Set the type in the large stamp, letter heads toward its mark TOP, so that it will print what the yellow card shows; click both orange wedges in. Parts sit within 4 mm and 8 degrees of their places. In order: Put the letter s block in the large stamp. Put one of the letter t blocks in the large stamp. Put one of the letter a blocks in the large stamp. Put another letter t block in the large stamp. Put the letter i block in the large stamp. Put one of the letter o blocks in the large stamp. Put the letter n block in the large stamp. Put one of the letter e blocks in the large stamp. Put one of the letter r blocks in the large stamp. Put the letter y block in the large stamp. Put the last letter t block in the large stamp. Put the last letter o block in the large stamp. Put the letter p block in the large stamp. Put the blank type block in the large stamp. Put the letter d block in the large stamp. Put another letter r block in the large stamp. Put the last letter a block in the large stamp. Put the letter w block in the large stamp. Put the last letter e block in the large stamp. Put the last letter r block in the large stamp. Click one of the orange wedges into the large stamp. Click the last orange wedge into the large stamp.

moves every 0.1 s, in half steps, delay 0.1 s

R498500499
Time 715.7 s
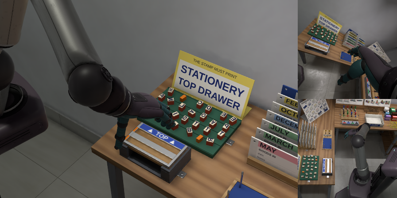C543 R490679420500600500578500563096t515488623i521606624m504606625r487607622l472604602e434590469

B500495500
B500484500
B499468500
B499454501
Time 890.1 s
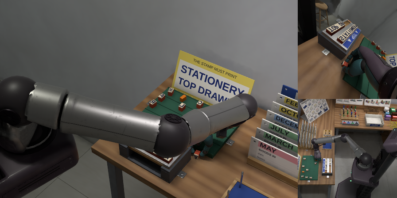C543 R531772485493599486411500545006t515532625i516563625m506544574r490540566l479539559e505688424

R498492499t500505500i500496500
R498484499t500501500i500499500
R498470499t501507498i501494498m500500499r500500499
R498460499500502500500t502513495i502487495m500500497r500500497l500500498
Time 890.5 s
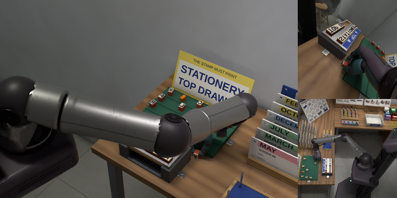C543 R531770485493599486411500545004t515534625i515562626m506544574r490540566l479539559e505687424

R500454500500510500500t502518493i503484494
R504454499500522500500m500500497r500500497l501500497e500484473
R508468501500546500500i502484495m500500497r500500497e494494454
R512482502500568500500i502484494m500500497l501501498e486502437
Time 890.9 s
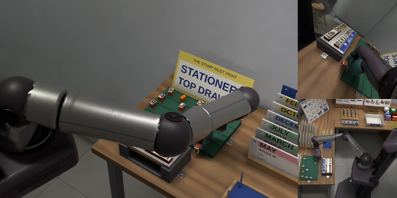C543 R532764485492599486414500551001t515536624i517561625m506544571r490540562l479539557e506684421

R516492503500588500500m500500497r500500497l500500498e479504420
R518498504502600501500e472504409
R520500504502606501500m500500497r500501497l500500498e467500406
R520498504502608501500e466488409
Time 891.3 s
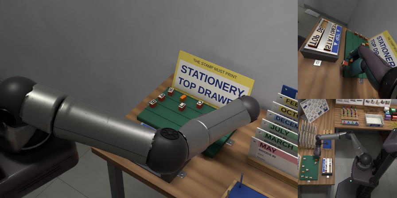C543 R534762486487599491448501586001t515536624i516561625m506544568r490540559l479539554e503684409

R520498504502610501500m500500497r500501498l500501498e466476416
R518498504501610498500e470456428
R518500504501610498500m500501497r499501499e484430453
R515500505501606498500
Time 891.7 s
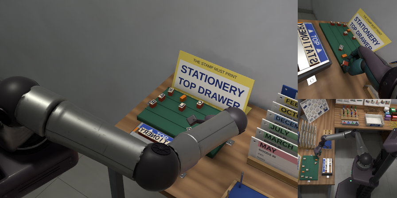C543 R538763487484599500508501600001t515536624i517561625m506544564r490541557l479540552e498680395

R513500504503594499500r500501499l500501499
R509500505503578499500
R505500504503566499500
R505500504502562501500t503516494r499501499e521320700
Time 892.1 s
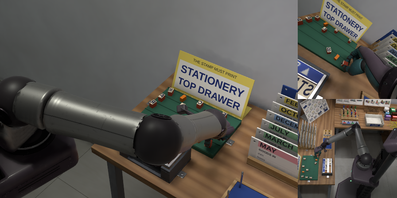C543 R540763488486599508557501582002t515536624i517561625m506545563r490542556l478541551e499661397

R510496503500566500500e503336742
R515490500501564498500
R518490497499550496500
R514500496499530496500
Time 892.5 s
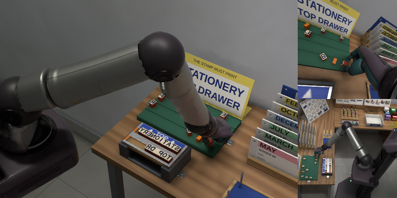C543 R541764489489598513582501558002t515536624i517560625m506545563r489543556l478541551e501636430

R505512497499514497500
R501520498
R500520500
R498516499
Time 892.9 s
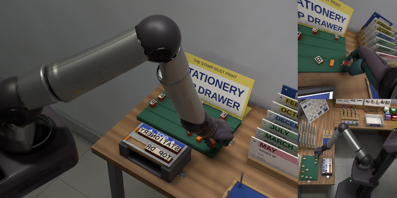C543 R543765488492599514587500550002t515536624i517560625m506545563r489543556l478541551e500633442

R498512499
hold
hold
hold
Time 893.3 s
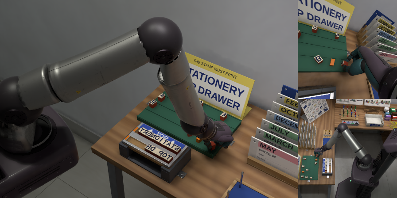C543 R543767489492599514587500550002t515536624i517560625m506545563r489543556l478541551e501635443

Rt502514495i501486495
Rt501506498i501494498
Rt500499500i500501500
Rt500497500i501503500
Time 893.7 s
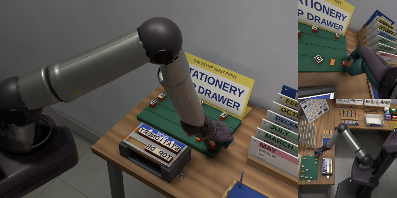C543 R543767489492599514587500550003t515535624i516561625m506545562r489543556l478541551e501635443

Rt500496500i500505500
Rt500493500i499506500m500499504r500500503l500500502
Ri499503500m500498507r500499503l500499503
Rm500499508r500498507l501498506
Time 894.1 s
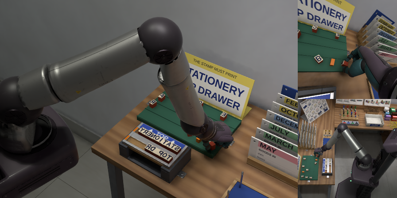C543 R543767489492599514587500550011t515529624i516567625m506544565r490542557l478541552e501635443

Rm500500506r500499504
R497498501495500496500m500500505l500500503
R495500503486498491500m500500502r500500502l500500502
R493500508472498483500m500500502e461480637
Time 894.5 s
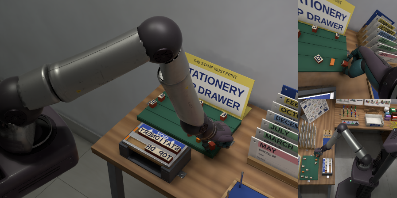C543 R543768488492599512587500550013t515527624i516567625m506543573r490541562l478540557e501635444

R492498512456496473500r500500502e433484691
R491498514442496465500r500500502l501500501e400498729
R491496514436496459500e369524742
R491498514434496458500e343556736
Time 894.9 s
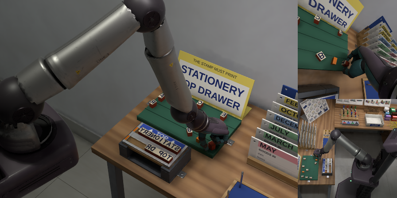C543 R542768489506599488586501552013t515527624i516567625m506543574r490541565l478539559e492632469

R492498512434496458500r500499501e315594725
R492498512437496459500e285636707
R494498513443496461500e269670672
R496496513448496465500
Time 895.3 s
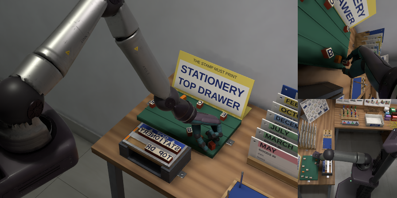C543 R542769489527585455585501553013t515527624i516567625m506543574r490540566l479539559e466644505

R498494514461496471500
R498494514475496479500
R499496510487496488500
hold
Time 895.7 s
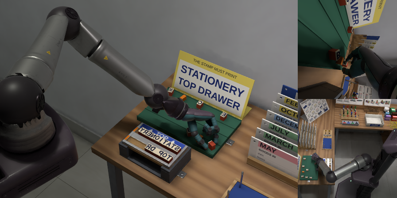C543 R542767491540569439584500554013t515527624i516567625m506543574r490540566l479539559e434673522

R501502498
hold
hold
hold
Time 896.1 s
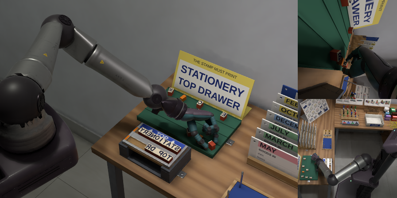C543 R542768491541567438583500555013t515527624i516567625m506543574r490540566l479539559e428680522

hold
hold
hold
R502500494
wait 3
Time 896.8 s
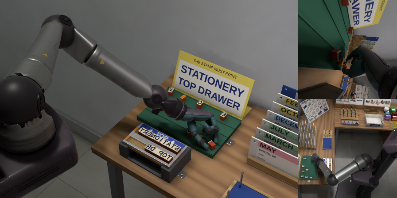C543 R542768491541567438583500555013t515527624i516567625m506543574r490540566l479539559e429680522

Ri499500500
R501500496500504500500t500504500i500496500
R501500496500506500500i500496500
R501500496500506500500t500504500i500496500
R499498497t500504500i500496500
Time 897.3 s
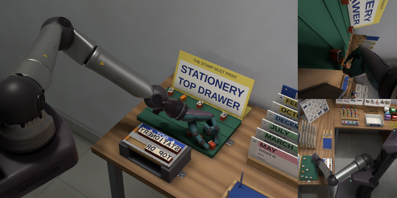C543 R542768491540567437584500554009t515530624i515564625m506543574r490540566l479539559e427683521

R499492497i500496500
R501486496t500504500i501495500
R502480494505504504500t499502500i500497500
R502476494514508509500t500505498i501494498r500500499
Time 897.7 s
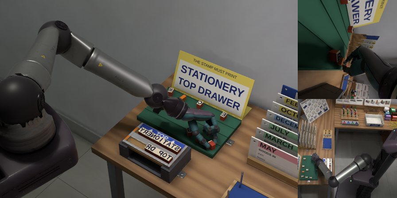C543 R542767491539567437585500553004t515533624i516561626m506543574r490540566l479539559e426684521

R502480492531516516500t501512496i501489496m500500497r500500497l500500497
R503486490545524525500t502517494i503484494l501500497
R506490489558530529500m500500497r500500497
R506490489566534529500i503484494m500500497r500500497l501501498
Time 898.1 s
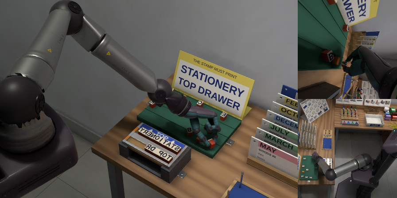C543 R542765490529577444589500546002t515534624i516559625m506544572r490540564l479539557e441664520

R507488492574534526500m500500497l500500498
R506488489575536522500m500500497r500500497l500500498
R507490490578536518500m500500497r500501497l500500498e668418276
R504492489579536515500e643458268
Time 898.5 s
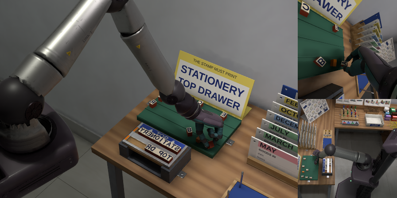C543 R541765489507596474596500527002t515535624i517559625m506544568r490540561l479540555e475635495

R502496488580536511500m500500497r500501498l500501498
R498500487581536509500
R498500487583536503500t503516495m500500497r500501498l500501498
R496502486584536501500
